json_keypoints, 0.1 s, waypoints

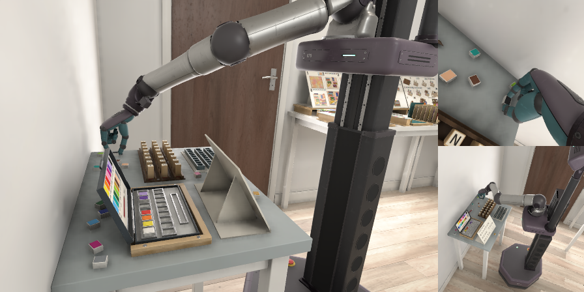R 596 -395 15, 0 0 -100, 99 -13 0, 6, tips 15 32 124, 15 62 125, 6 43 72, -9 40 63, -22 40 57. Base. Camera 774 505 300, -52 -81 -28, -85 53 5
{"arm": {"points": [595.9, -394.9, 135.2, 582.7, -393.2, 15.2, 608.7, -396.7, 15.2], "thumb": [15.1, 31.6, 124.4], "index": [15.2, 62.4, 125.5], "middle": [6.4, 43.4, 71.8], "ring": [-9.5, 40.2, 63.5], "little": [-21.5, 39.8, 57.5]}, "base": [0.0, 0.0, 0.000]}

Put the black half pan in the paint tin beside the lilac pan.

{"arm": {"points": [596.4, -392.9, 146.2, 586.0, -391.0, 26.3, 605.8, -393.9, 26.2], "thumb": [15.2, 35.3, 123.6], "index": [15.4, 59.2, 124.7], "middle": [6.0, 43.2, 73.0], "ring": [-9.5, 40.2, 63.4], "little": [-21.4, 39.9, 57.5]}, "base": [0.1, -0.2, 0.000]}
